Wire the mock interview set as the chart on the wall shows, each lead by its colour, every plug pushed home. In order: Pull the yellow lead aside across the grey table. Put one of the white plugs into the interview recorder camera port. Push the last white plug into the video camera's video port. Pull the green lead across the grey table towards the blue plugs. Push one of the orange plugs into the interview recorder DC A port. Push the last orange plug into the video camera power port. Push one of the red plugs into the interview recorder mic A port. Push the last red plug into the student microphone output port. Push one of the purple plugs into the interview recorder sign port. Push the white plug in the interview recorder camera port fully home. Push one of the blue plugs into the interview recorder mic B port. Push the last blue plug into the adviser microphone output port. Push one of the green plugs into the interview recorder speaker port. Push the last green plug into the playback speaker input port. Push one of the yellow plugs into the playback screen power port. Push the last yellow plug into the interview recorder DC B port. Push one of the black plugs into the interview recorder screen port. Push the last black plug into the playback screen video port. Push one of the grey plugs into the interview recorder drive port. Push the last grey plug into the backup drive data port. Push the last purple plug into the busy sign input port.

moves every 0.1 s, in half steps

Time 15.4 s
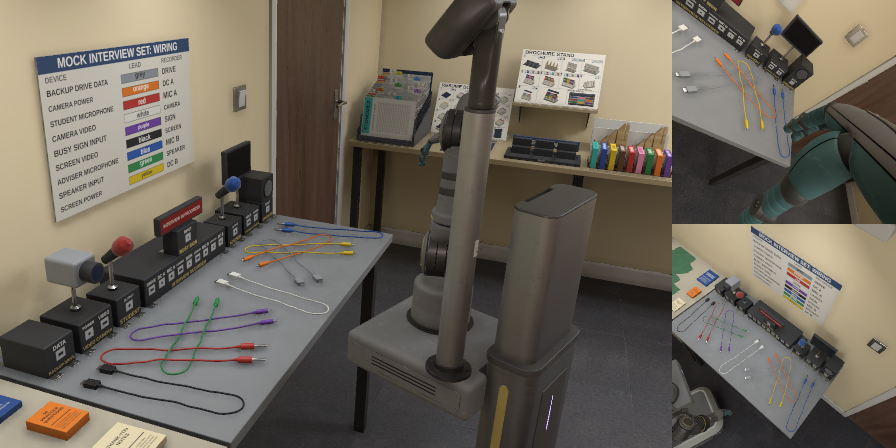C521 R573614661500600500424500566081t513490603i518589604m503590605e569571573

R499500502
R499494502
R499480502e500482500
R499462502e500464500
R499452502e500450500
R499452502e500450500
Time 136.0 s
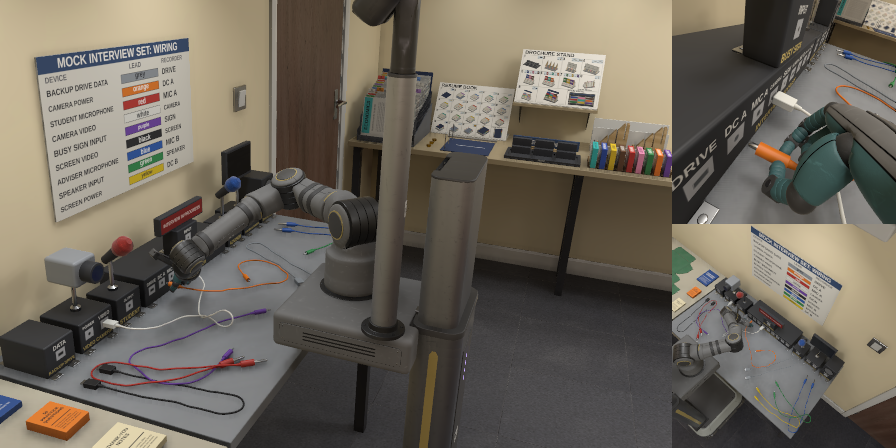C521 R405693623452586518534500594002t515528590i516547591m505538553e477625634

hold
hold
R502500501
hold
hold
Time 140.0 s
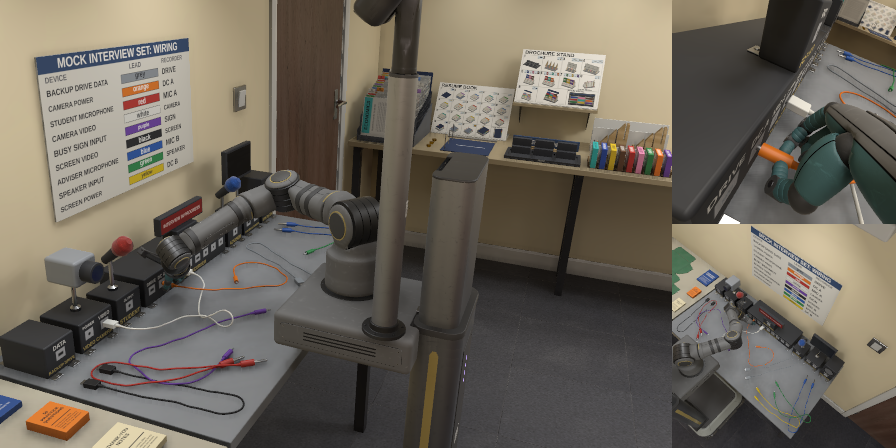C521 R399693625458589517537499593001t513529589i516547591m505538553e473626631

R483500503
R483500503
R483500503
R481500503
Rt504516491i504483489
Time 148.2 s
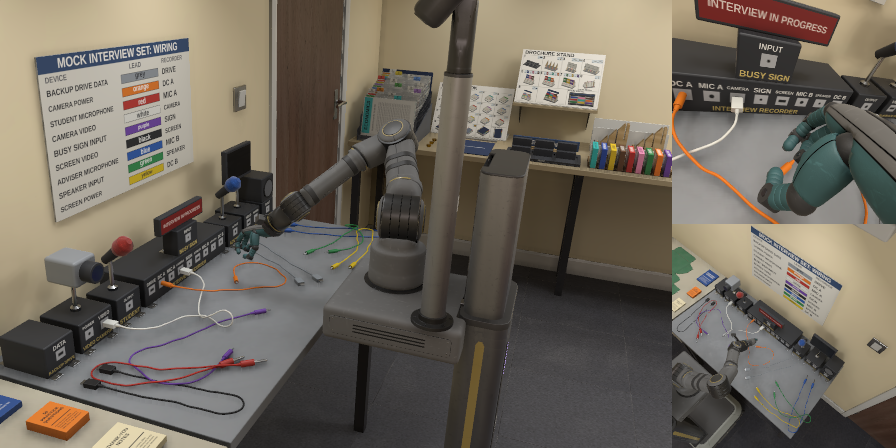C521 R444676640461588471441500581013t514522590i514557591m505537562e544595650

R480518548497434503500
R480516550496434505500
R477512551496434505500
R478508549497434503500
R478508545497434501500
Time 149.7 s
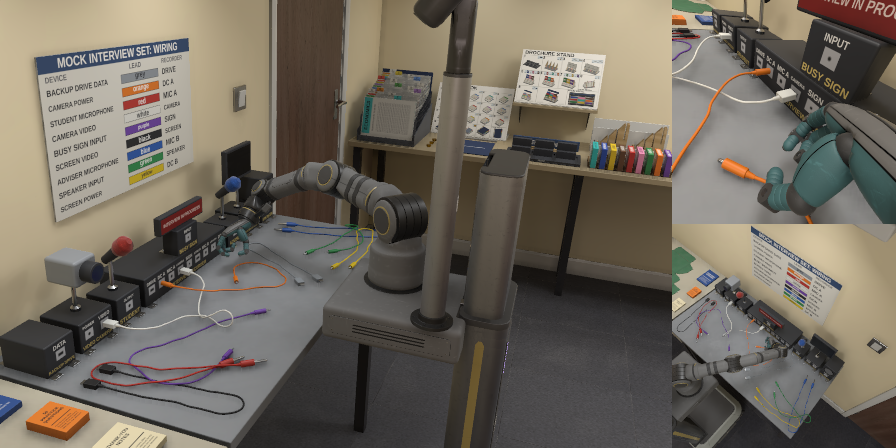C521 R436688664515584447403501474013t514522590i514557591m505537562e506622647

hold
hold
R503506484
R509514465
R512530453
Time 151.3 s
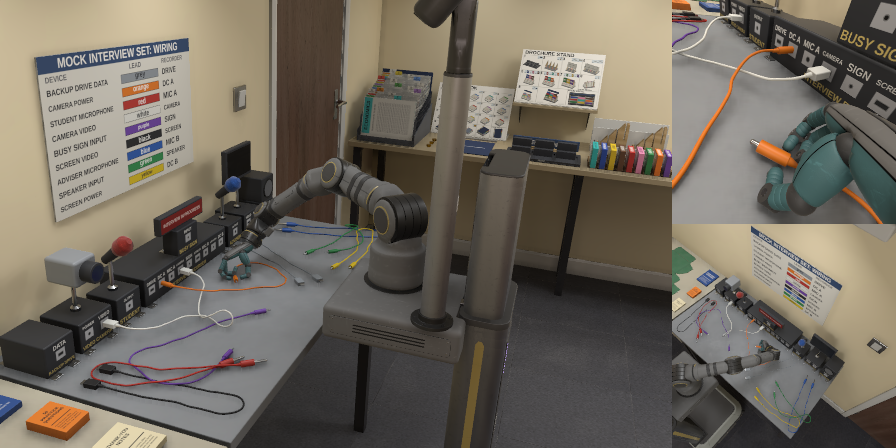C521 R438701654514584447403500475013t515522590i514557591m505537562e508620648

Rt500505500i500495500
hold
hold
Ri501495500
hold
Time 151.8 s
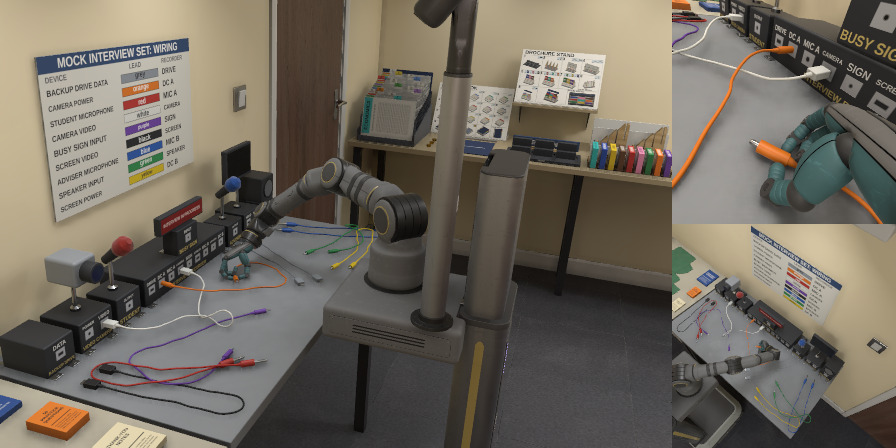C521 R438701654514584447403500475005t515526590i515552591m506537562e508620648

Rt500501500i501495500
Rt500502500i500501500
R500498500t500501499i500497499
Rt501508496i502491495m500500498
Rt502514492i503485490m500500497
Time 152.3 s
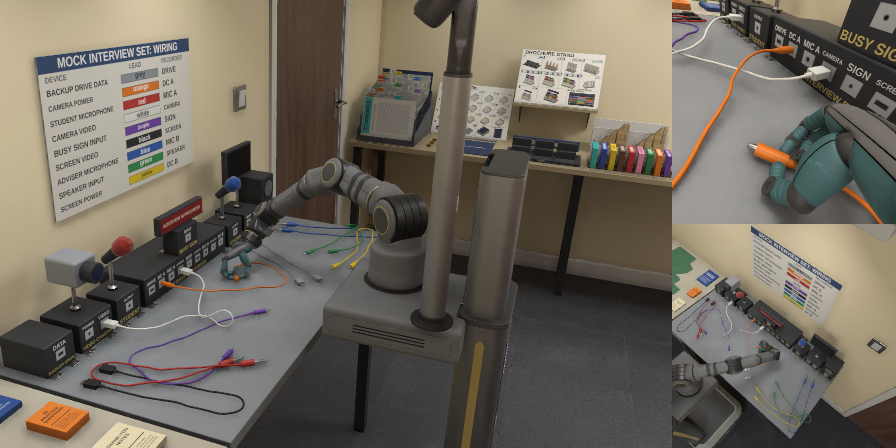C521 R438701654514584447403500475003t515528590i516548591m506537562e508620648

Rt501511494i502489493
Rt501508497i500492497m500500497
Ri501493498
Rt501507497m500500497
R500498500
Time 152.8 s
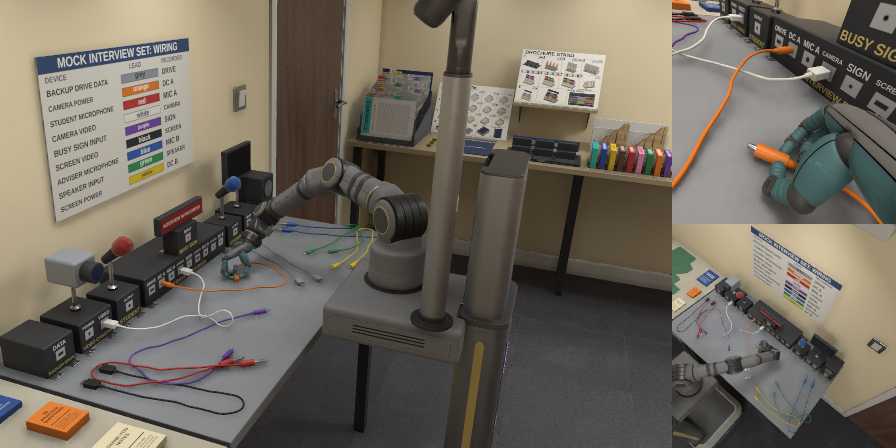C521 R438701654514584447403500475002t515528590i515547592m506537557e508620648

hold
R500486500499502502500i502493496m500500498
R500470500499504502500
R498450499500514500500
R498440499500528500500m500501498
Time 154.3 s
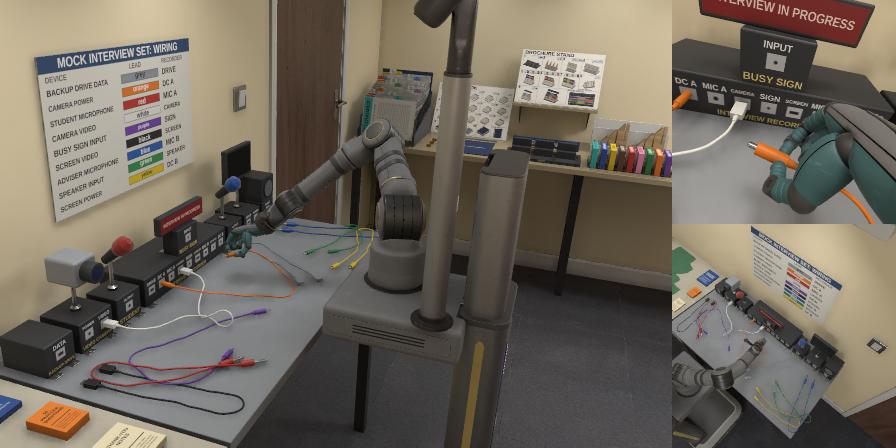C521 R436682652465584458423500564001t515528590i516547591m506538553e537597651

R499494497500564500500
R496494498502564501500
R497496497502564501500e487558514
R496498494502564501500
R499500493502566501500
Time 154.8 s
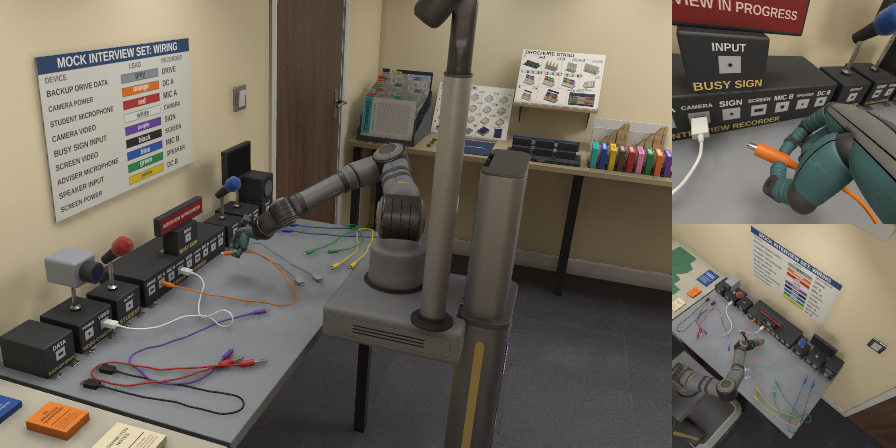C521 R436681652449584480464500593001t514529590i516547591m506538553e541613657

R497500492502566501500
R497500492500564500500e428522494
R496498494500560500500
R496498494501554498500
R496498494501548498500
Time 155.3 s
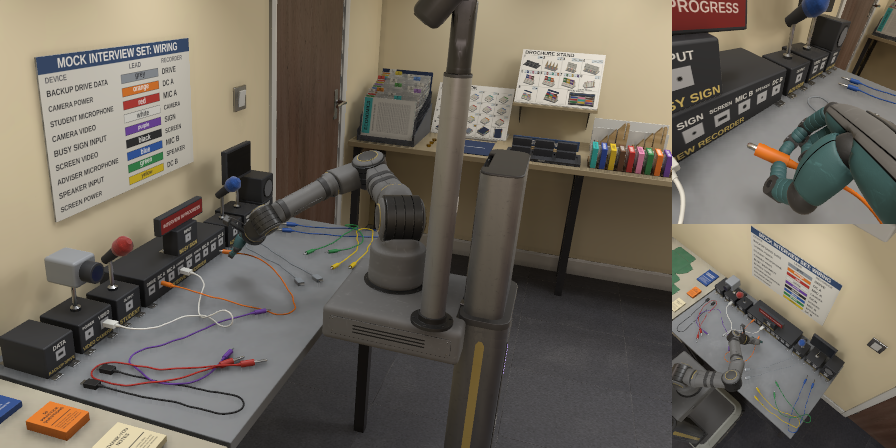C521 R435680651445583506511501599001t514529590i516547591m506538553e526617656

R496498494501540498500
R497496497501532498500t503515491i503486491e459518488
R497496497501522498500t503511494i502490494m500500499
Rt502507497i501493497
R500498500502504501500
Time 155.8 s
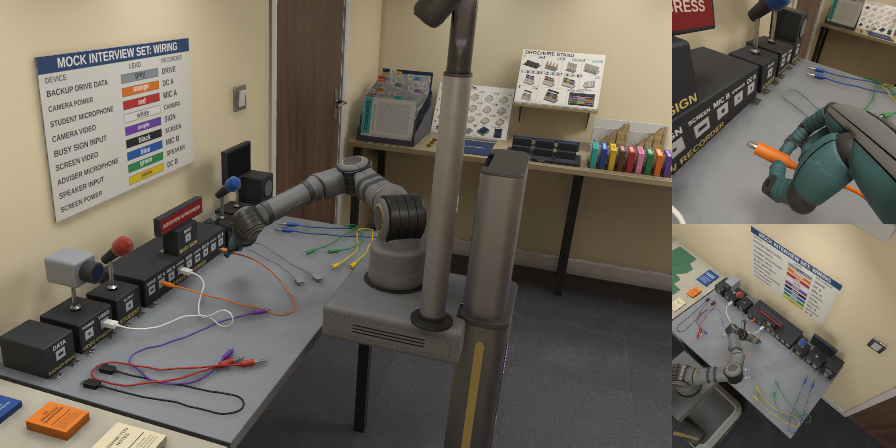C521 R435679650449584518534500594002t515528590i515547591m506538552e518620653

hold
hold
hold
B500502500
B500509500
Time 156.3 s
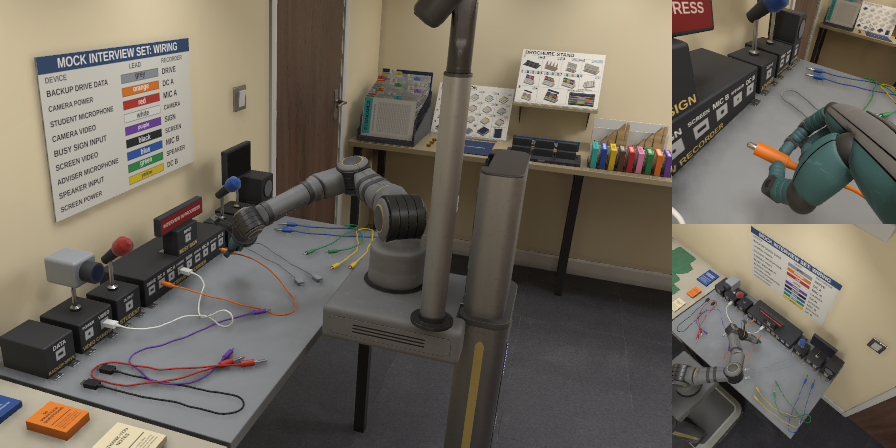C521 R435679650449584519534500594002t515528590i515547592m506538552e518620653

R498500499 B500519500
B500530499
B500540499
B500549499
B500556499
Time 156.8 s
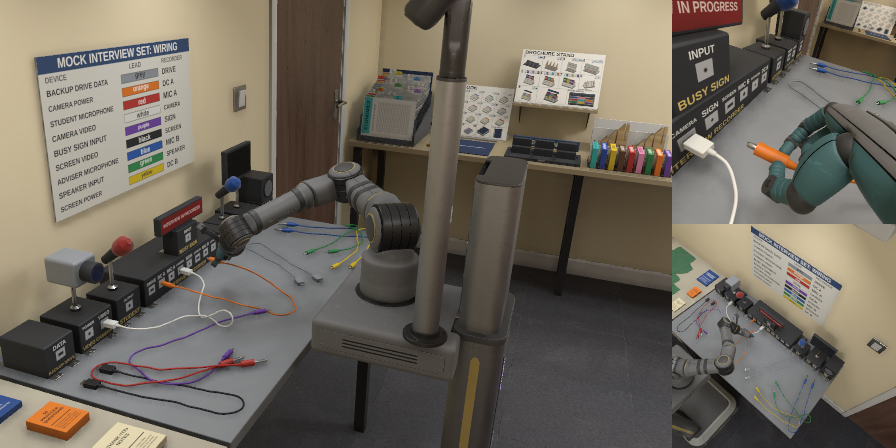C521 R428679633449584519534500594002t515528590i515547592m506538552e512620637

B500562498
B501567498
B501570498
B500571499
B500571499
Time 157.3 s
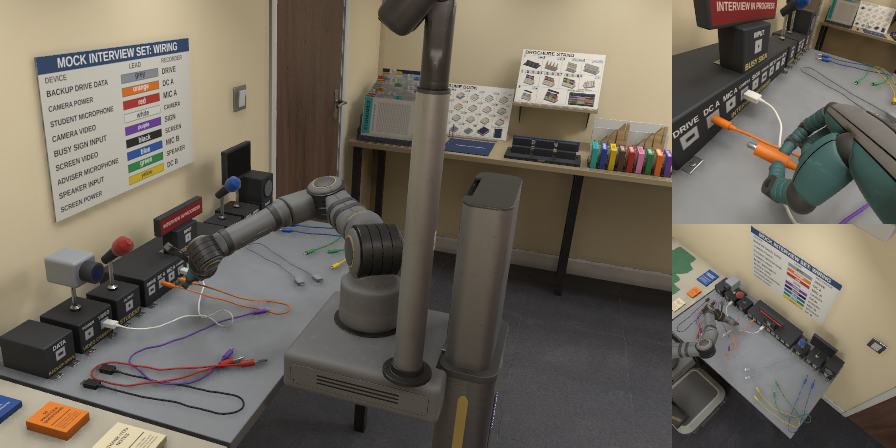C521 R417679600449584519535500594002t515528590i515547592m506538552e501620605

B500570498
B501567498
B501562499
B500556499
B500548499
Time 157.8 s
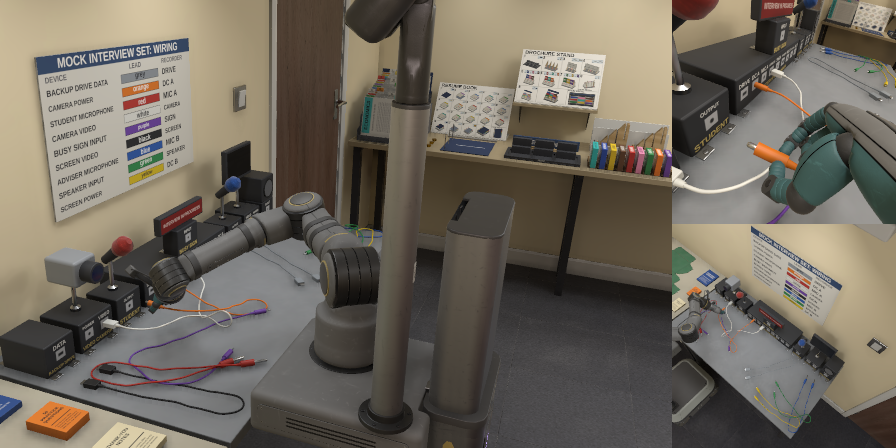C521 R406679570449584520535500594002t515528590i515547592m506538552e489620574

B500539499
B500529499
B500519499
B500509500
hold
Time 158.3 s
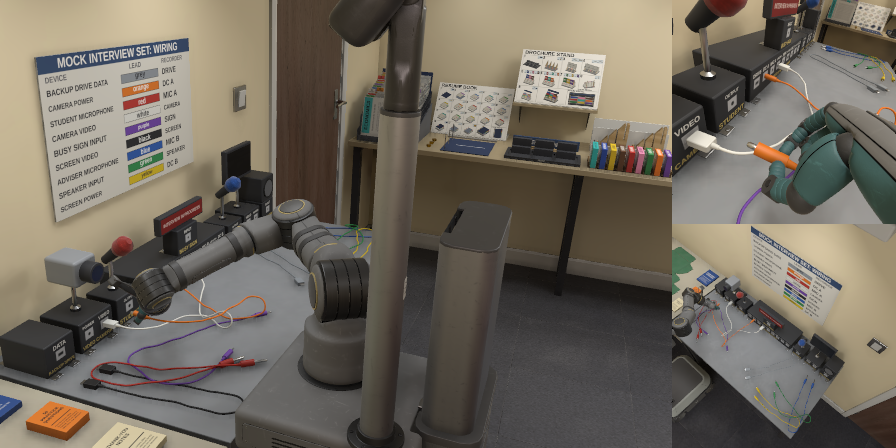C521 R402679560449584520536500593002t515528590i515547592m506538552e485620561

hold
hold
hold
hold
hold
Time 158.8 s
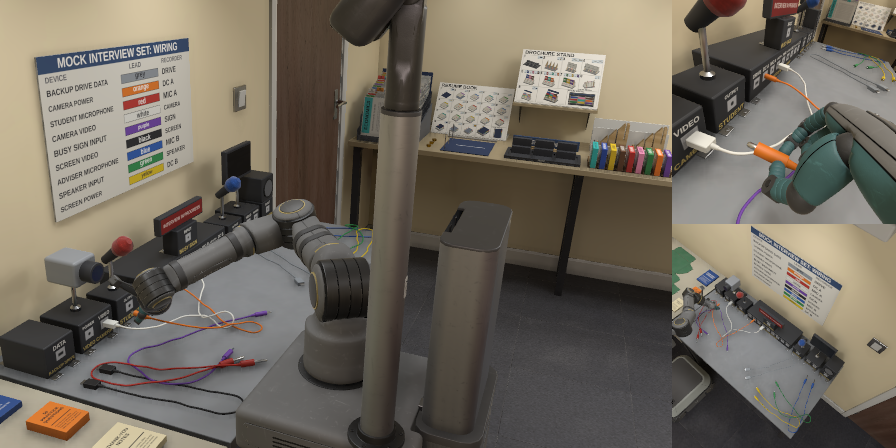C521 R402679560449584520536500593002t515528590i515547592m506538552e485620561

hold
R485514495
R465528491499498497500
R444546483498498495500
R431554482498498495500t501509496i502492494m500500501
R430552484498498495500t501510495i502490493
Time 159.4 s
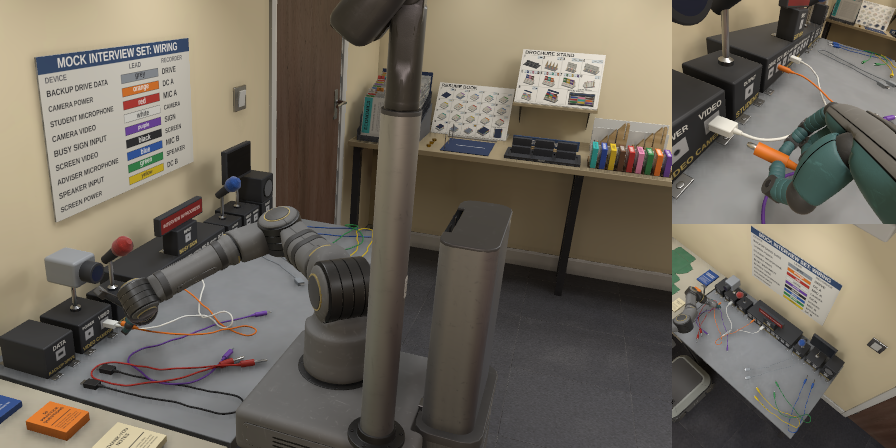C521 R394687558451585518535500594002t515528590i515547592m506538552e476624557

R434542490t501512494i503489492
R444526499498498499500t501514493i501487492
R455512506t502515492i501486491e473518477
R473504507t503517490i504485490e485514489
Ri503485490
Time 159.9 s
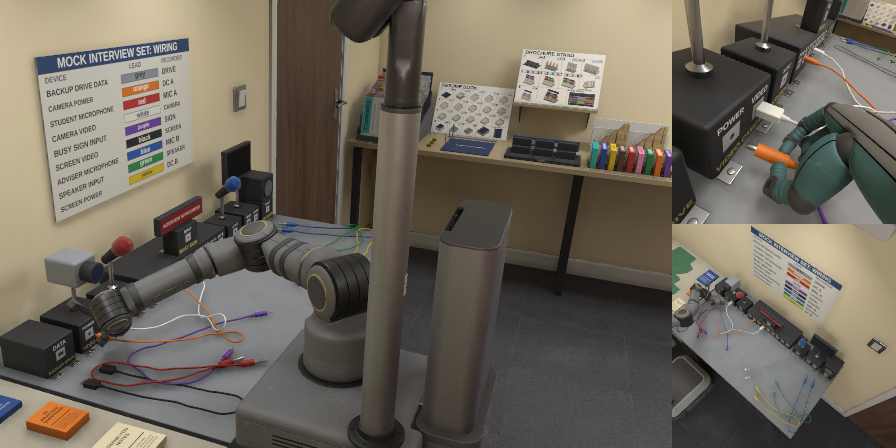C521 R382692557452586517534500594002t514528590i516546591m506538553e467629551

Rt503515492i503487491
Rt502511495i502490495m500500499
Rt501507497i501494497
hold
hold
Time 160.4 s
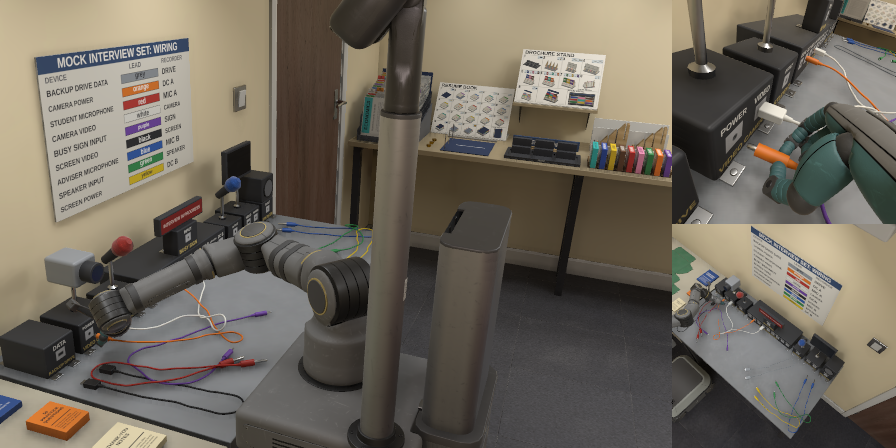C521 R381693557452586517534500594002t514528590i515547591m506538552e467630551

R494500504498504495500
R489500506498510490500
R483502508495514487500
R485502509494514489500
R488500508
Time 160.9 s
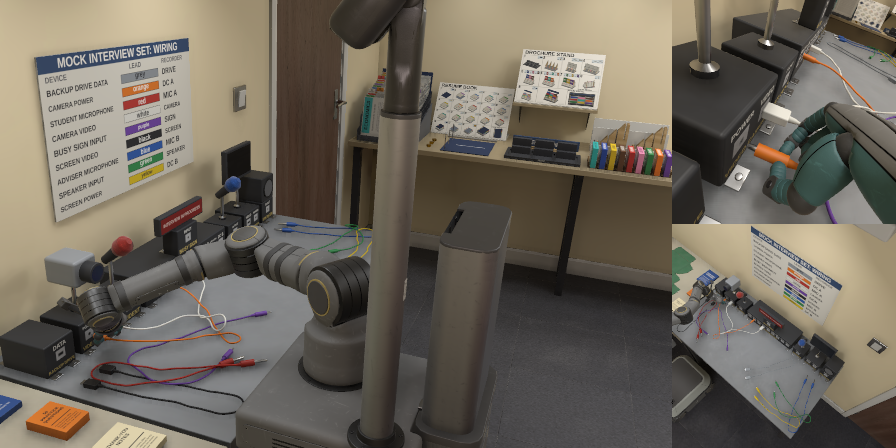C521 R379693559459589518540500592002t514528590i515547591m506538552e462631546

R491498505
R492498503501500498500
R492500503
hold
Rt503508496i502492495m500500501
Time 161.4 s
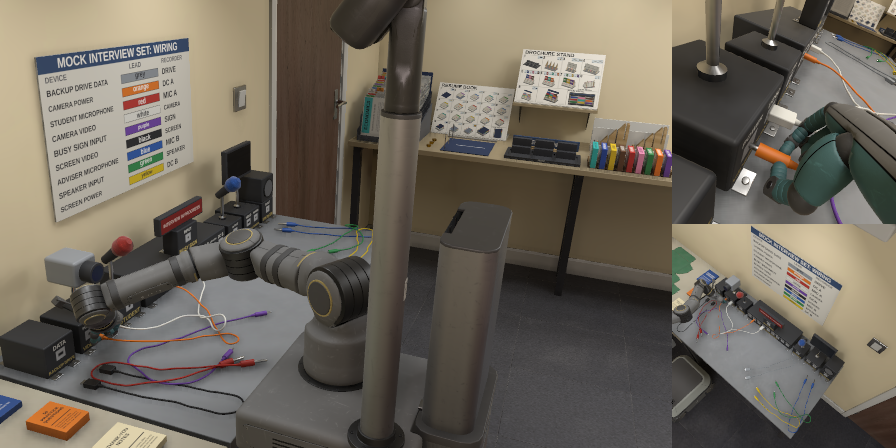C521 R377693559461590518542500591002t514528590i515547591m506538552e460631544

Rt503510495i502490494
Rt503512494i502489493
Rt503514493i502487492
R497498501t503516492i502485490
Rt503517491
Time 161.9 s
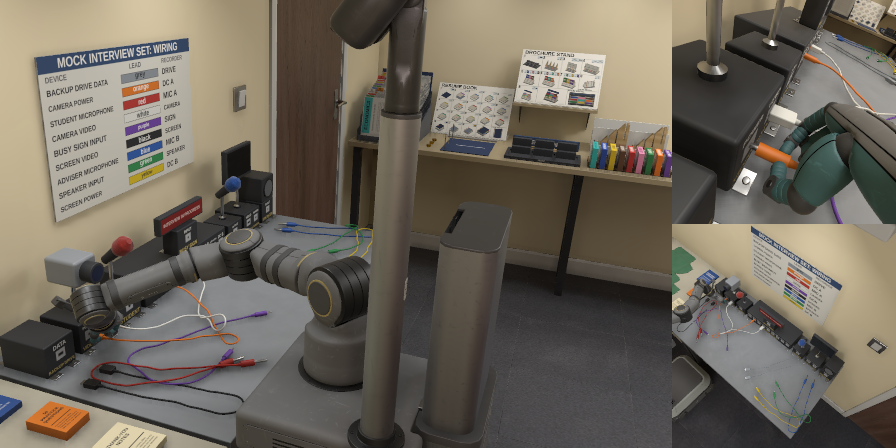C521 R377693559461590518541500591002t514528590i516547591m506538553e460631544

R497498503
hold
hold
R495500502
R490500502
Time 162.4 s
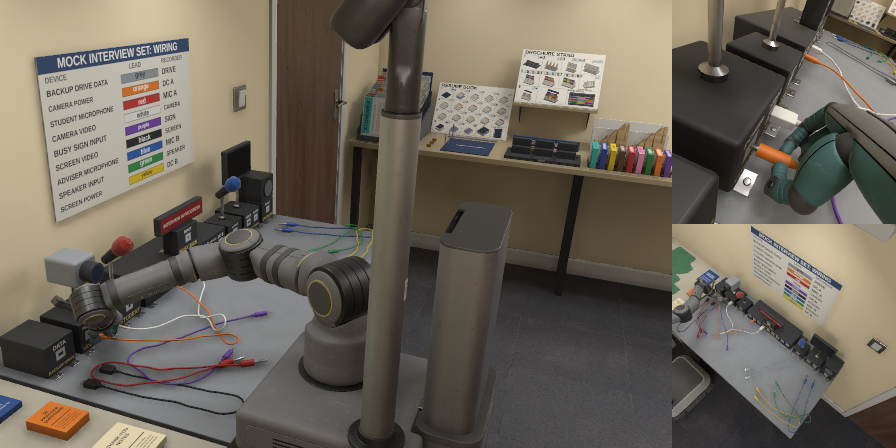C521 R377693559461590518541500591001t514529590i516547591m506538553e460631544

R488500501
R488500503
R488500503
R485500504
R483500503
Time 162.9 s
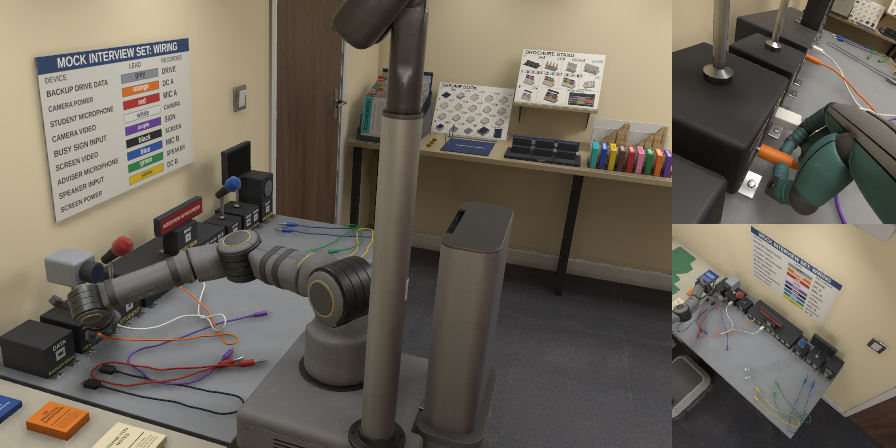C521 R376693560461590518542500591001t513529589i516547591m506538553e459631543

R481500503
R484500502
R484500502
hold
hold
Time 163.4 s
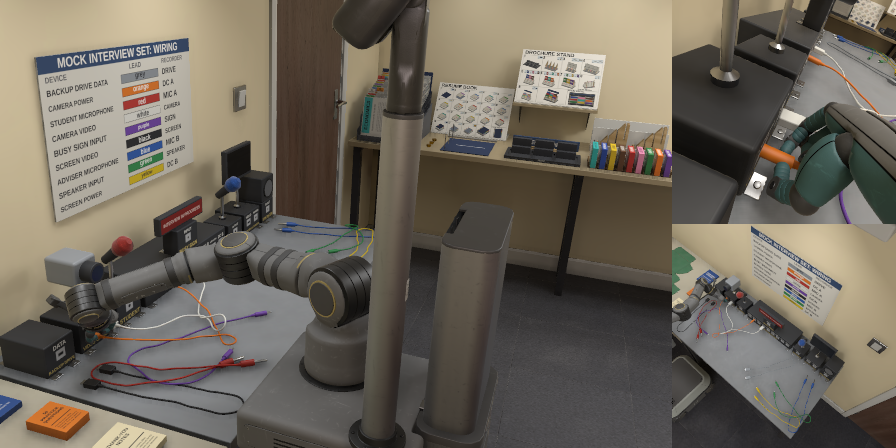C521 R375693560461590518542500591001t512530589i515548591m506538553e458632541

hold
R494500499
R499500497
R506500496
R509500495
R507500494
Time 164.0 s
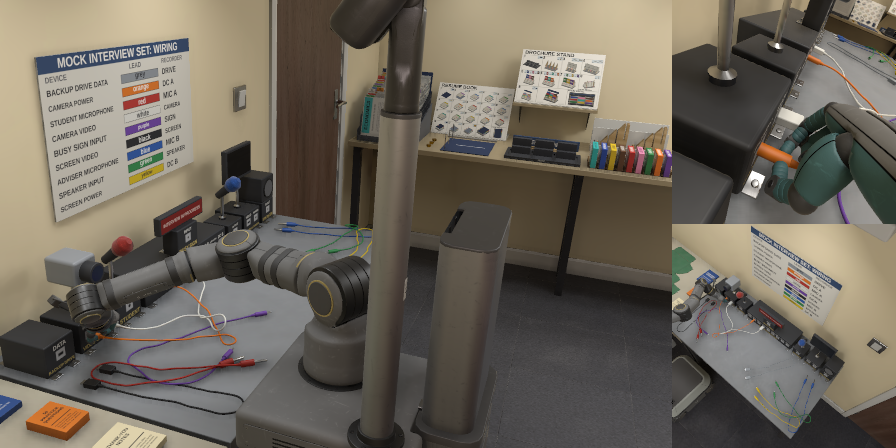C521 R375693560460590518542500591001t514529589i516547591m506538553e459631543

hold
hold
Rt502516491
hold
R502498501
hold
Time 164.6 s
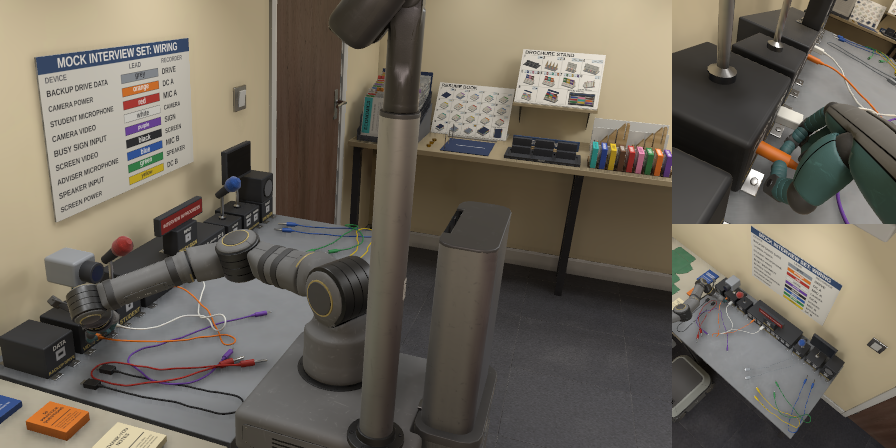C521 R375693559461590518541500591001t515529590i516547591m506538553e459631543

hold
hold
R502498501
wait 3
Rt501515491i503485490
R503500499t501508496i502492496
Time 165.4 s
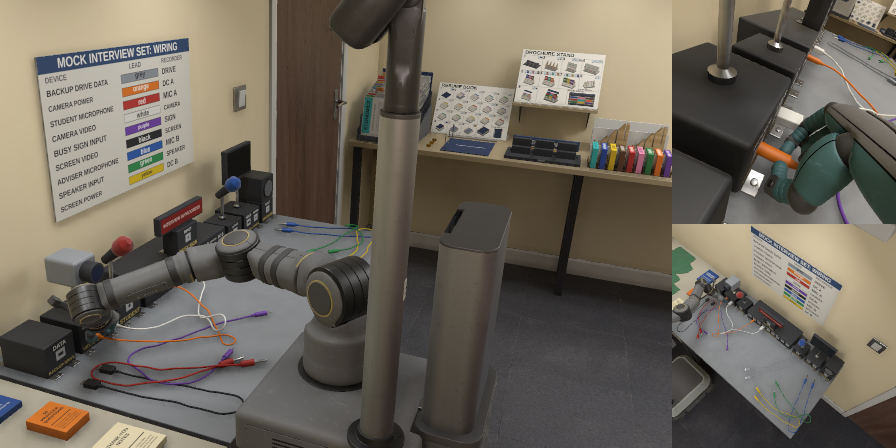C521 R375693559461590518541500591001t514529589i516547591m506538553e459631543

R505500498t501500500i500499500
R506500496t500499500i499501500
Rt500498500i499501499
hold
Ri500500499
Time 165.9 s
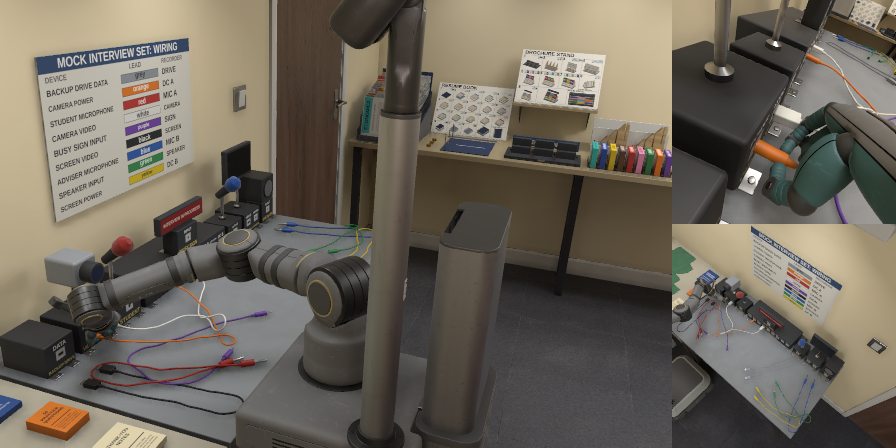C521 R376693559461590518542500591005t514527590i515550591m506538553e459631543

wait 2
R503498499
R506498496
R511494496
R516492494t500501500
R518480495
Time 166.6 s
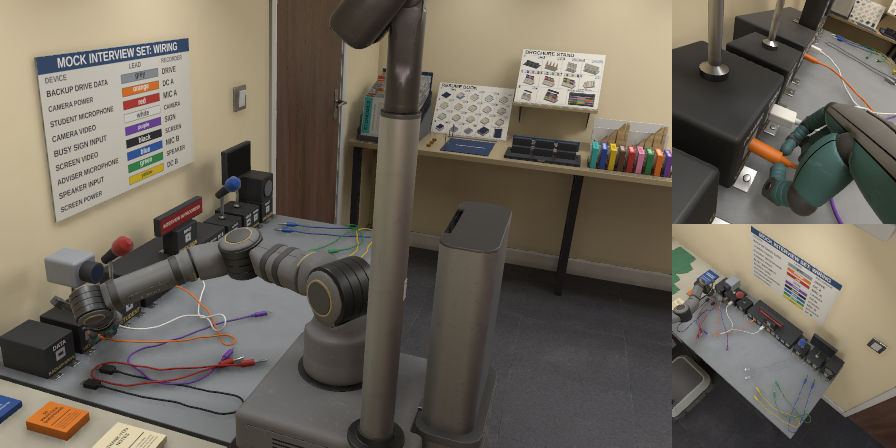C521 R378693558461590518541500591005t514527590i515550591m506538553e460630544

R518468495i500501500m500499502
R525452494m500499505
R534442489m500498506
R556442483t500500501m500499506
R575448475m500500505e552468541
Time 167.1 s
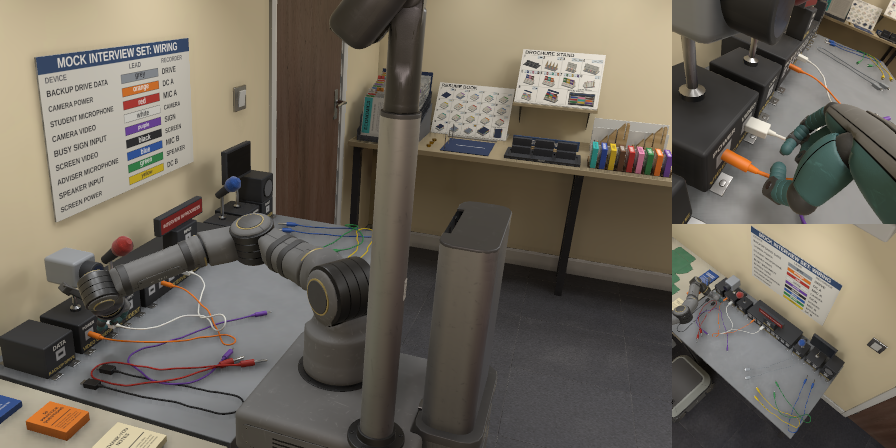C521 R383684556460590518541500591004t514527590i515551591m506536558e466623550

R590456470i499501501
R590458470e557460534
R582464473e546438519
R572468476e540432509
R560476479e532436501
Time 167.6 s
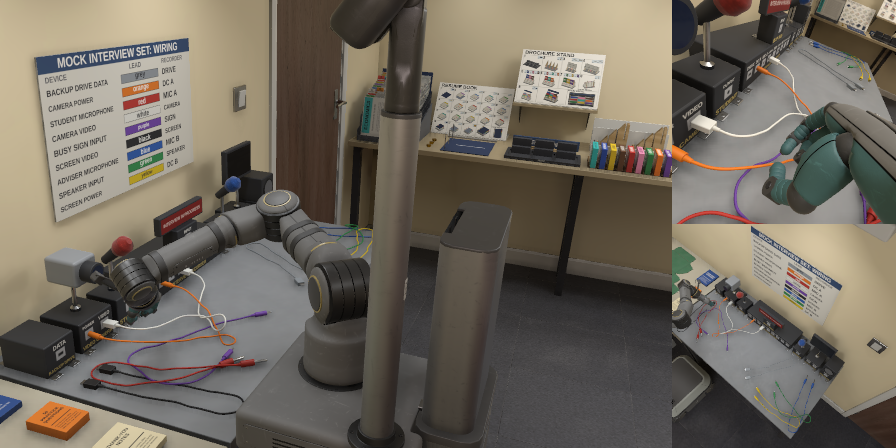C521 R402674550460590518541500591004t514527591i515552592m506536562e477613556

R549480485e526446496
R533486491e518460495
R517492497
hold
hold
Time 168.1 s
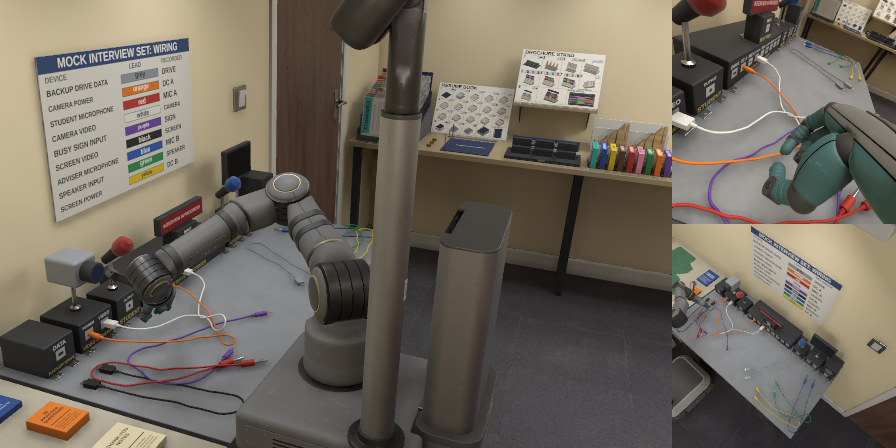C521 R410671547461590518541500591004t514527591i515552592m506536562e481605556

hold
B500496500
R500500500 B500485500
B500470501
B500456501
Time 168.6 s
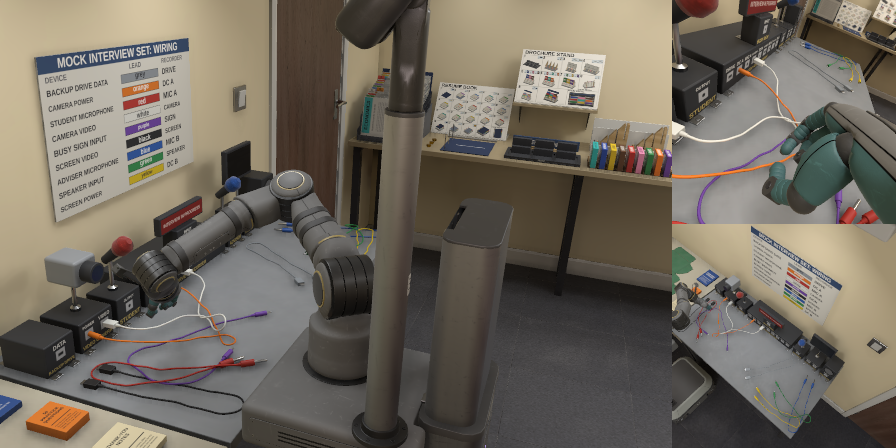C521 R412671552461590518541499591004t514527591i515552592m506536562e483605561

B501446502
B501440502
B501439502
B500442501
B500450501
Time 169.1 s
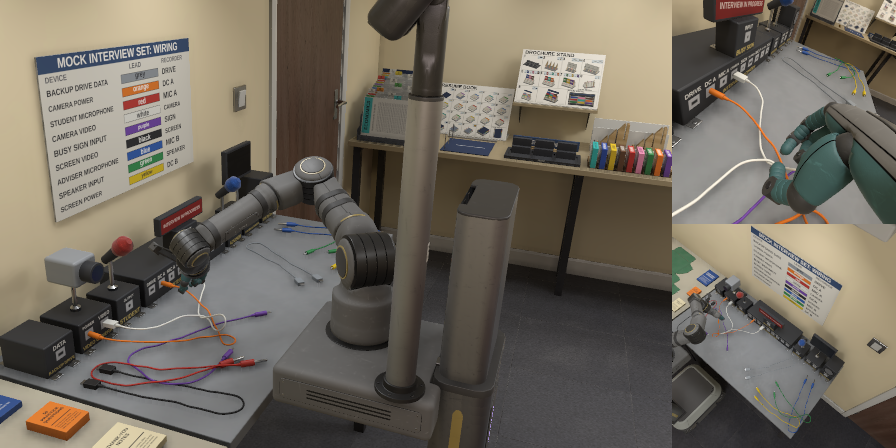C521 R423671583461590518541500591004t514527591i515552592m506536562e493605589

B500461501
B500476501
B500489500
B501491500
B503482500
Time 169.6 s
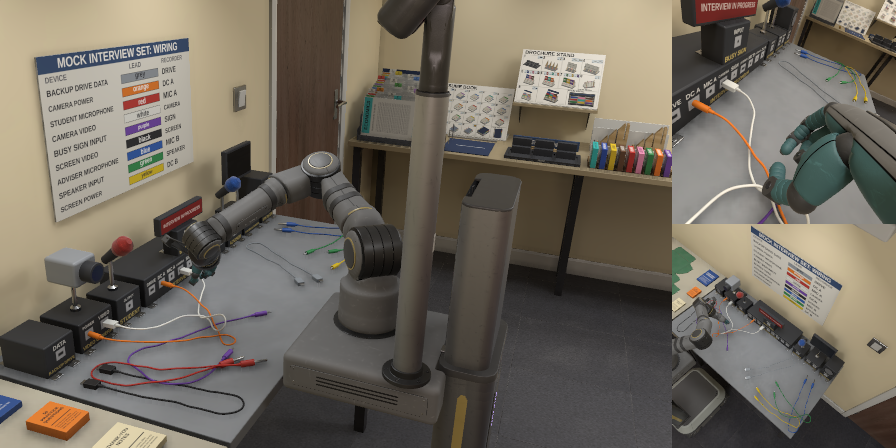C521 R426671591461590518541499591004t514527591i515552592m506536562e497605600

B504469500
B505457499
B507448499
B508441500
B509436500
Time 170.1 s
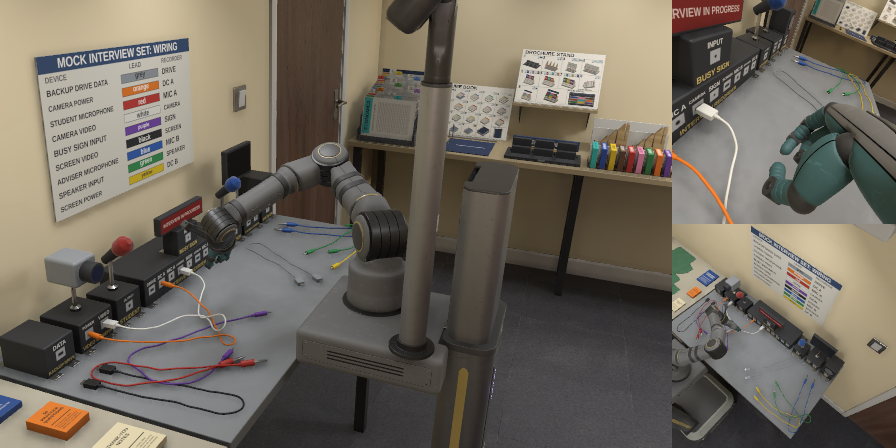C521 R431671617461590518541500591004t514527591i515552592m506536562e502605623

B509433500
B509432500
B508435500
B507440499
B507448499
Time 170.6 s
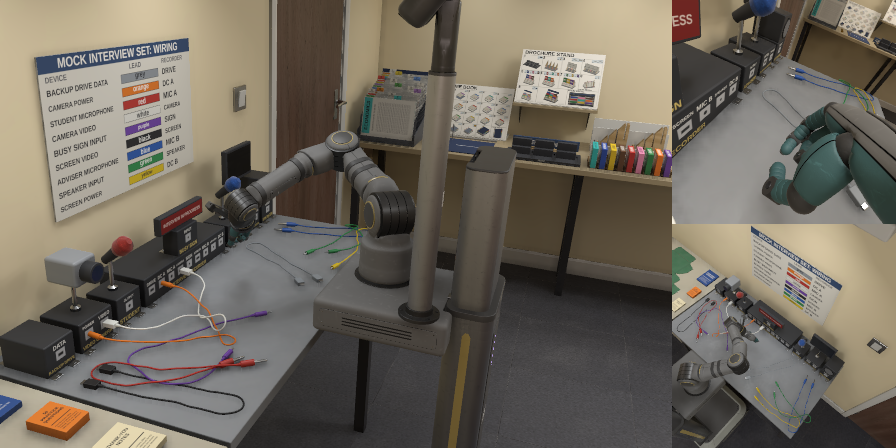C521 R439671650461590518541500591004t514527591i515552592m506536562e509605656

B506457500
B504467500
B503479500
hold
hold
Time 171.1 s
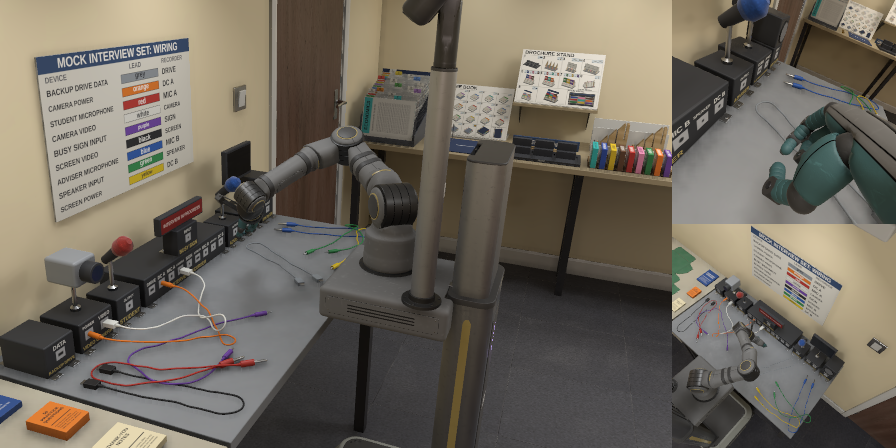C521 R441671662461590518541500591004t514527591i515552592m506536562e512605671

hold
hold
hold
hold
R502500496t500499500
R505500478500496500500t500494501i499506500
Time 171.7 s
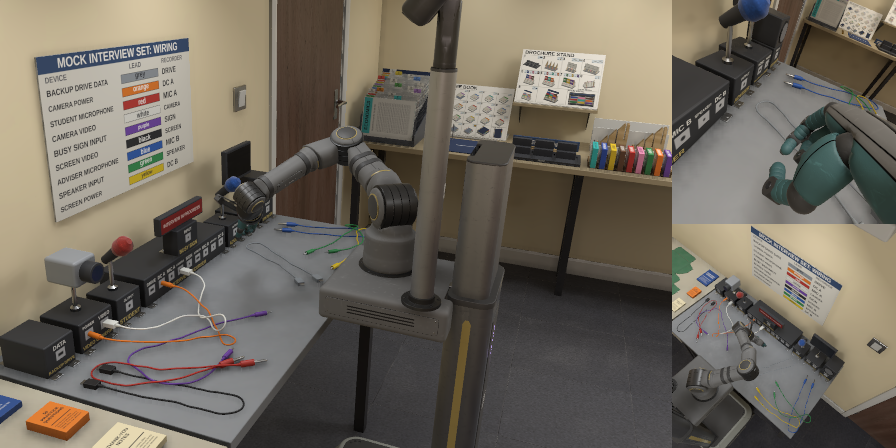C521 R441671661461590518541500591005t514527591i515552592m506536562e512605670

R512502455500490500500t500493500
R519502428500482500500e487482485
R528504405500476500500e480472476
R532504385498472499500
R534504371498468499500e460472458
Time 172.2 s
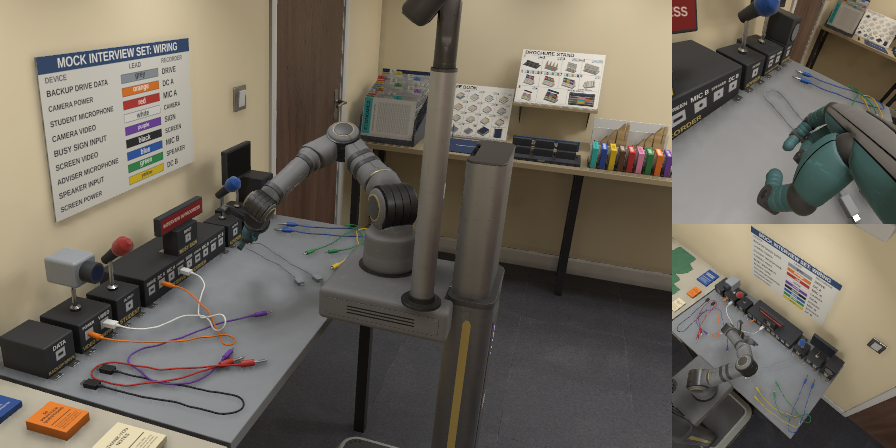C521 R445671647459590514530499595014t514521591i514558592m506536562e509601667

R538502363499468497500e449472448
R539502360501468498500e443466432
R539500360499470497500e439472422
R537500359498472499500e441472407
R537500359498474499500e440478399
